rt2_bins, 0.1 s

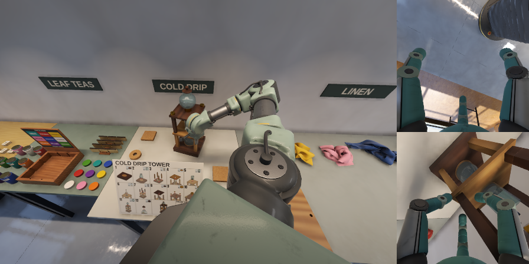R 399 -542 210, 35 -44 -83, 52 -65 56, 50, tips 0 -32 147, 30 17 147, -29 16 147. L 95 539 450, 0 0 -100, 0 -100 0, 142, tips 0 82 147, 71 -41 147, -71 -41 147. Base. Head -57 43. Camera 69 -70 775, 40 -61 -69, -84 -55 0

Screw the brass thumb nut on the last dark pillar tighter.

0 127 130 132 128 128 128 167 128 128 128 127 128 127 128 128 128 128 128 128 128 128 128 0 128 128 128 128 128 128 128 128 128 128 128 128 128 128
